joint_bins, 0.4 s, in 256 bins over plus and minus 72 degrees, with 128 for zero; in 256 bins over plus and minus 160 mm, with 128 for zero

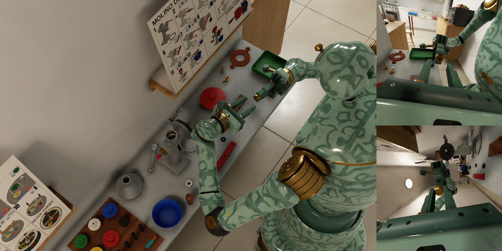R joints 11 34 -30 120 -67 44 -14, 380 -27 946, 19 96 20, 11 18 -98, 21. L joints 40 40 -41 115 -83 69 -85, 391 31 957, -19 -96 -21, -98 21 -7, 37. Torso joints 268. Base. Camera -4 745 2315, 33 -34 -88, -79 -61 -7

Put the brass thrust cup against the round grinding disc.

127 129 129 128 129 129 127 0 125 153 135 140 126 130 138 85 128 128 128 128
